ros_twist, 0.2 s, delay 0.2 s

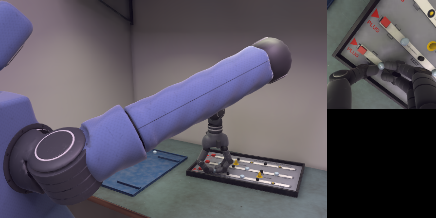R 806 -335 18, 0 0 -100, 60 -80 0, 7, tips 0 -17 159, 15 14 161, -15 9 159. Base. Camera -411 -719 635, 86 44 -26, 44 -90 -3

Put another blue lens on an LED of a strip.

twist: {linear: {x: 0.000, y: 0.000, z: 0.000}, angular: {x: 0.00, y: 0.00, z: 0.00}}
gripper: {position: 0.010}
thumb: {thumb_x: 0.000, thumb_y: -0.015, thumb_z: 0.000}
index: {index_x: 0.000, index_y: 0.015, index_z: 0.000}
middle: {middle_x: 0.000, middle_y: 0.012, middle_z: 0.001}
cmd_vel: {linear: {x: 0.000, y: 0.000}, angular: {z: 0.00}}
